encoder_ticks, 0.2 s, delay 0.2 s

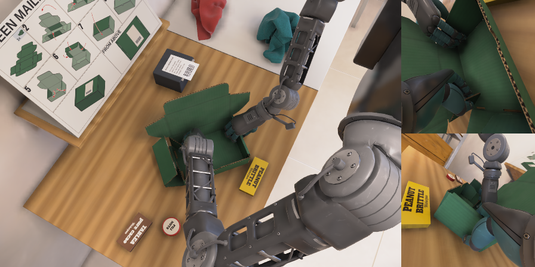R joints 46 30 -117 97 -29 -40 89, 327 1 25, 20 10 -98, 63 75 20, 7, tips 16 38 122, 22 60 124, 5 60 123, -12 60 121. L joints 33 39 -81 90 27 -32 -43, 469 126 37, 60 22 -77, 10 93 35, 0, tips 15 -38 123, 24 -53 125, 6 -51 124, -10 -43 56. Torso joints 552. Base. Camera 161 483 1138, 23 -36 -91, -88 -47 -4
2568,2390,721,3157,1722,1590,3061,7,16,38,122,22,60,124,5,60,123,-12,60,121,2427,2488,1131,3071,2356,1682,1553,0,15,-38,123,24,-53,125,6,-51,124,-10,-43,56,552,0,0,2048

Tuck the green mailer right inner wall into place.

2642,2331,679,3154,1967,1552,2946,0,19,59,112,20,46,119,4,54,121,-12,57,120,2426,2484,1128,3065,2354,1677,1553,0,18,-69,108,18,-31,113,5,-50,124,-10,-43,56,552,0,0,2048
